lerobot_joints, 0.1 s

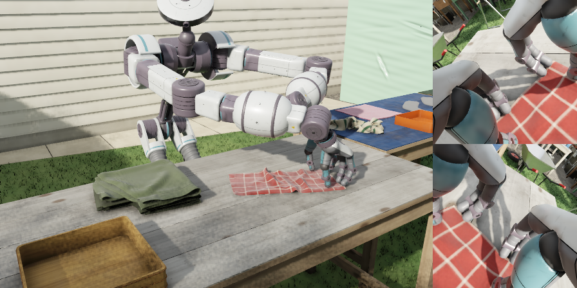R joints 113 4 -87 42 111 -61 -54, 917 152 827, 0 -2 -100, 11 99 -2, 34, tips 21 31 153, 30 85 155, 6 85 155. L joints 114 40 -93 101 49 -96 111, 801 201 826, -1 -2 -100, -64 -77 2, 34, tips 21 -31 153, 30 -85 155, 6 -85 155. Torso joints 365. Base. Camera 1739 -795 1383, -81 48 -33, 51 86 -2
{"right_j1.pos": 113.1, "right_j2.pos": 3.6, "right_j3.pos": -86.9, "right_j4.pos": 41.8, "right_j5.pos": 110.6, "right_j6.pos": -61.1, "right_j7.pos": -54.3, "right_grip.pos": 28, "right_thumb_x.pos": 21.3, "right_thumb_y.pos": 30.9, "right_thumb_z.pos": 153.4, "right_index_x.pos": 30.0, "right_index_y.pos": 85.0, "right_index_z.pos": 154.9, "right_middle_x.pos": 5.7, "right_middle_y.pos": 84.9, "right_middle_z.pos": 154.6, "left_j1.pos": 113.8, "left_j2.pos": 40.5, "left_j3.pos": -93.1, "left_j4.pos": 100.5, "left_j5.pos": 49.0, "left_j6.pos": -95.9, "left_j7.pos": 111.1, "left_grip.pos": 28, "left_thumb_x.pos": 20.9, "left_thumb_y.pos": -31.1, "left_thumb_z.pos": 153.5, "left_index_x.pos": 30.0, "left_index_y.pos": -84.9, "left_index_z.pos": 154.5, "left_middle_x.pos": 5.6, "left_middle_y.pos": -85.2, "left_middle_z.pos": 154.8, "t1.pos": 365.4, "forward.pos": 0.0, "left.pos": 0.0, "turn_left.pos": 0.0}

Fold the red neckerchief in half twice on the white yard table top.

{"right_j1.pos": 112.7, "right_j2.pos": 3.5, "right_j3.pos": -86.9, "right_j4.pos": 41.6, "right_j5.pos": 110.4, "right_j6.pos": -61.0, "right_j7.pos": -54.5, "right_grip.pos": 28, "right_thumb_x.pos": 21.5, "right_thumb_y.pos": 31.0, "right_thumb_z.pos": 153.4, "right_index_x.pos": 30.2, "right_index_y.pos": 85.4, "right_index_z.pos": 155.3, "right_middle_x.pos": 5.7, "right_middle_y.pos": 85.3, "right_middle_z.pos": 153.9, "left_j1.pos": 113.4, "left_j2.pos": 40.4, "left_j3.pos": -93.2, "left_j4.pos": 100.4, "left_j5.pos": 48.6, "left_j6.pos": -95.6, "left_j7.pos": 111.3, "left_grip.pos": 28, "left_thumb_x.pos": 21.1, "left_thumb_y.pos": -30.7, "left_thumb_z.pos": 153.5, "left_index_x.pos": 30.0, "left_index_y.pos": -85.1, "left_index_z.pos": 154.6, "left_middle_x.pos": 5.6, "left_middle_y.pos": -85.2, "left_middle_z.pos": 154.8, "t1.pos": 365.3, "forward.pos": 0.0, "left.pos": 0.0, "turn_left.pos": 0.0}
